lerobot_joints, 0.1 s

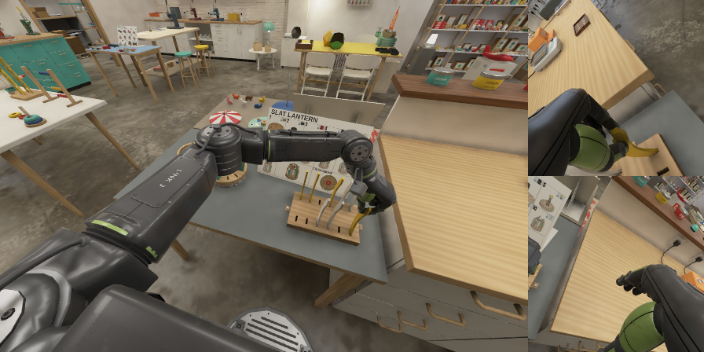R joints -5 102 45 129 93 -93 59, 351 -342 1196, 1 0 -100, 97 -25 1, 96, tips 15 -12 123, 21 106 124, 4 106 125, -13 107 122, -28 104 102. L joints 87 0 -92 72 101 -52 -24, 458 -179 972, 1 0 -100, 1 100 0, 0, tips 15 -37 124, 16 -54 125, 7 -44 72, -10 -40 64, -21 -39 57. Torso joints 438. Base. Head 17 46. Camera 100 20 1409, 66 21 -72, 30 -96 0
{"right_j1.pos": -5.1, "right_j2.pos": 102.2, "right_j3.pos": 45.2, "right_j4.pos": 128.7, "right_j5.pos": 92.7, "right_j6.pos": -93.1, "right_j7.pos": 58.5, "right_grip.pos": 100, "right_thumb_x.pos": 15.0, "right_thumb_y.pos": -12.0, "right_thumb_z.pos": 123.1, "right_index_x.pos": 21.1, "right_index_y.pos": 105.7, "right_index_z.pos": 124.2, "right_middle_x.pos": 4.0, "right_middle_y.pos": 106.3, "right_middle_z.pos": 125.3, "right_ring_x.pos": -12.5, "right_ring_y.pos": 106.7, "right_ring_z.pos": 121.6, "right_little_x.pos": -28.1, "right_little_y.pos": 104.4, "right_little_z.pos": 102.2, "left_j1.pos": 87.3, "left_j2.pos": 0.2, "left_j3.pos": -91.6, "left_j4.pos": 71.7, "left_j5.pos": 101.4, "left_j6.pos": -52.5, "left_j7.pos": -24.1, "left_grip.pos": 0, "left_thumb_x.pos": 15.4, "left_thumb_y.pos": -37.4, "left_thumb_z.pos": 123.9, "left_index_x.pos": 16.3, "left_index_y.pos": -53.6, "left_index_z.pos": 125.2, "left_middle_x.pos": 6.6, "left_middle_y.pos": -43.6, "left_middle_z.pos": 71.9, "left_ring_x.pos": -10.0, "left_ring_y.pos": -40.5, "left_ring_z.pos": 63.6, "left_little_x.pos": -21.2, "left_little_y.pos": -39.5, "left_little_z.pos": 57.1, "t1.pos": 438.1, "forward.pos": 0.0, "left.pos": 0.0, "turn_left.pos": 0.0, "pan.pos": 17.2, "tilt.pos": 45.8}

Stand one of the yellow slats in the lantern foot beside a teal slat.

{"right_j1.pos": -5.0, "right_j2.pos": 102.2, "right_j3.pos": 45.3, "right_j4.pos": 128.8, "right_j5.pos": 92.8, "right_j6.pos": -93.2, "right_j7.pos": 58.6, "right_grip.pos": 100, "right_thumb_x.pos": 14.9, "right_thumb_y.pos": -12.0, "right_thumb_z.pos": 123.1, "right_index_x.pos": 21.1, "right_index_y.pos": 105.6, "right_index_z.pos": 124.3, "right_middle_x.pos": 3.9, "right_middle_y.pos": 106.3, "right_middle_z.pos": 125.3, "right_ring_x.pos": -12.6, "right_ring_y.pos": 106.7, "right_ring_z.pos": 121.6, "right_little_x.pos": -28.2, "right_little_y.pos": 104.3, "right_little_z.pos": 102.2, "left_j1.pos": 89.0, "left_j2.pos": 0.5, "left_j3.pos": -90.4, "left_j4.pos": 72.7, "left_j5.pos": 101.9, "left_j6.pos": -53.9, "left_j7.pos": -23.0, "left_grip.pos": 0, "left_thumb_x.pos": 16.2, "left_thumb_y.pos": -48.4, "left_thumb_z.pos": 120.5, "left_index_x.pos": 18.2, "left_index_y.pos": -43.0, "left_index_z.pos": 121.1, "left_middle_x.pos": 6.5, "left_middle_y.pos": -43.6, "left_middle_z.pos": 68.9, "left_ring_x.pos": -10.0, "left_ring_y.pos": -40.5, "left_ring_z.pos": 61.5, "left_little_x.pos": -20.2, "left_little_y.pos": -40.0, "left_little_z.pos": 55.1, "t1.pos": 438.1, "forward.pos": 0.1, "left.pos": 0.0, "turn_left.pos": 0.0, "pan.pos": 17.1, "tilt.pos": 45.8}
